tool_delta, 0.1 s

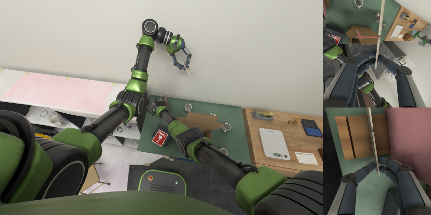R -31 926 503, 24 93 27, 96 -18 -22, 5, tips 0 -12 145, 12 10 147, -12 10 147. L 123 473 533, 52 77 -37, 85 -51 11, 0, tips 0 8 145, 12 -7 146, -12 -7 146. Base. Camera 984, 0 86 51, 100 0 0

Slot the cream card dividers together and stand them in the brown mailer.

R501500499500500500495t500505500i500495499m500495499 L500500500t500486493i500511495m500512494 B500500500
